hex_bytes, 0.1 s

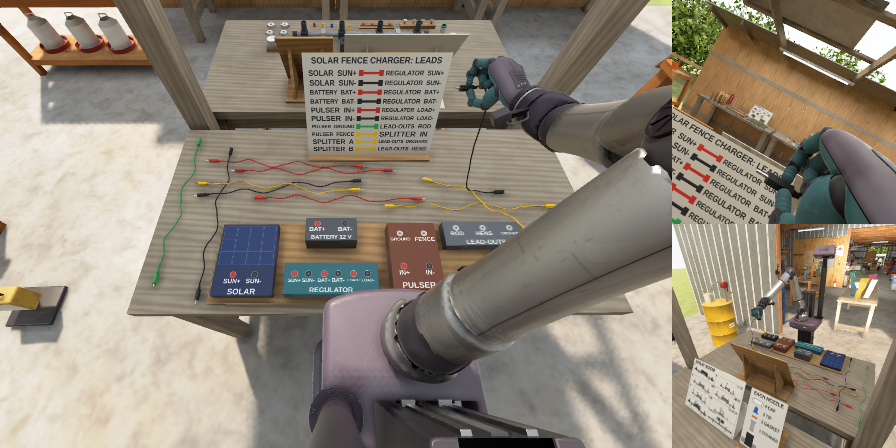R 294 409 561, -31 74 60, -9 -65 75, 0, tips 18 36 105, 18 57 108, 7 45 63, -10 43 56, -22 42 51. Base. Head 0 62. Camera 1642, 0 88 47, 100 0 0

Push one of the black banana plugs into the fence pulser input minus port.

7D18C56D883F8427F3FFF800800800800800800800800800800800800800800800800800800800800
